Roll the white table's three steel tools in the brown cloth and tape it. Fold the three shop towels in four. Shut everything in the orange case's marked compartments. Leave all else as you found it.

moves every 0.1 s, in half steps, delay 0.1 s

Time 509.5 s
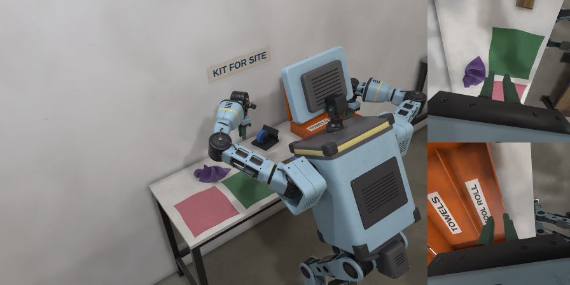C535 R658771659501600500549499413020e719724615 L509742600500600500543500410019e483703531

R425480476 L520524513
R425486476 L521526511
R423488476498502500500 L521526511
R419492475 L521526511
R415496477e442484536 L520528513500498500500
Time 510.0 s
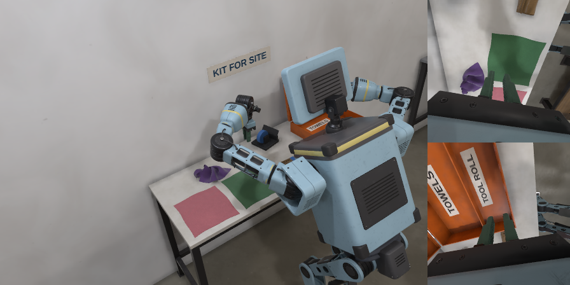C535 R638767652501600499546499411020e706722624 L515749604500600500544500410019e485706535

R414500479 L520526513
R412500478 L521526511
R413502476 L521528511
R415498477 L521528511
R413500476 L521526511500498500500
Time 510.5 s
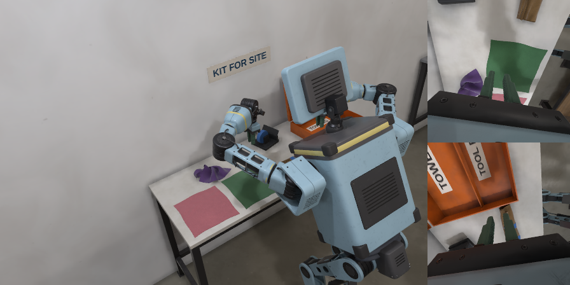C535 R617767647501600499546499411020e691719631 L520756607500600500545500411019e487708539

R413500476 L521526511
R415500477e419492516 L520526513
R418500479e424488511 L521526511
R426500481 L519524511
R436500484 L517520511502498500500
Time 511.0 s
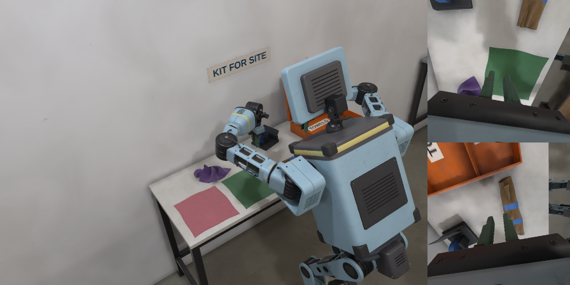C535 R592767640501600499546499411020e666717636 L526764610500600499546500411019e490712544

R455500489 L511514506
R473500492 L508508503
R488500496
R496500499 L502502500
hold
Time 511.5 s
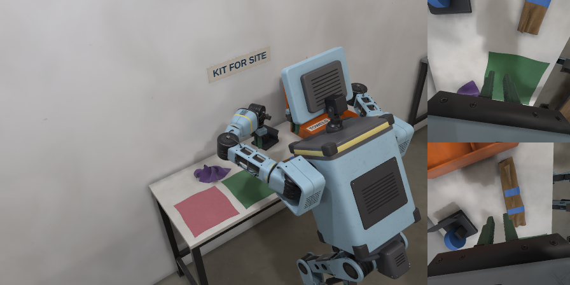C535 R583767637501600499546499411020e659717636 L528767611500600500547500412019e491713545

hold
hold
B500503500
B500507500
B500512500
B500517500
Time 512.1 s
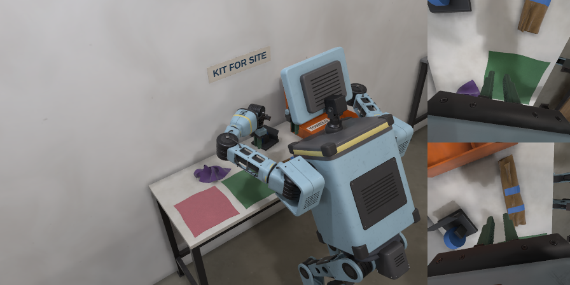C535 R581767637500600499546499411020e658717635 L527767611499600500547500412019e490713544

B500522500
B500526500
L498500500 B500529500
B500531499
B500534499
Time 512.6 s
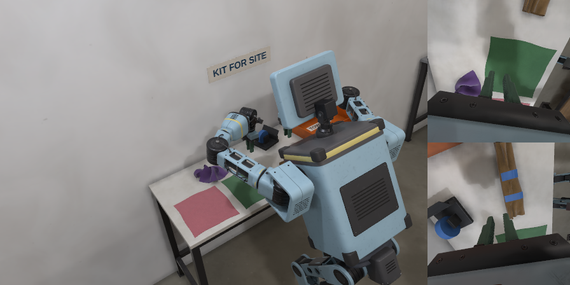C535 R568767629500600499546499411020e645717628 L513767603500600500547500412019e476713537

B500536500
B500537500
B500538500
B500537500
B500535500
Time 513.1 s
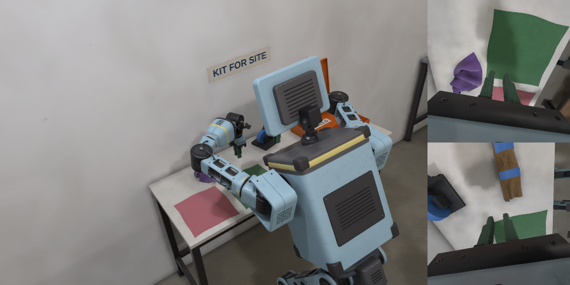C535 R553767620500600499546499411020e631717620 L498767594500600500547500412019e462713529

B500534499
B500532499
B500529500
B500524500
B500520500
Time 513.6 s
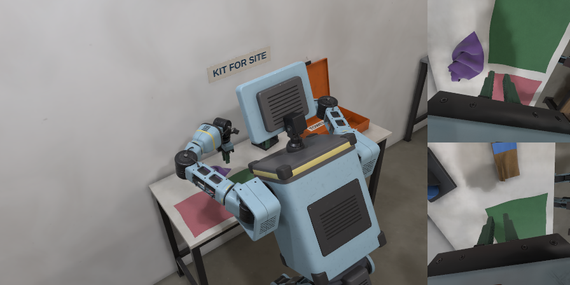C535 R538767612501600499546499411020e616717611 L483767586500600500547500412019e447713520

B500516500
B500511500
B500506500
hold
hold
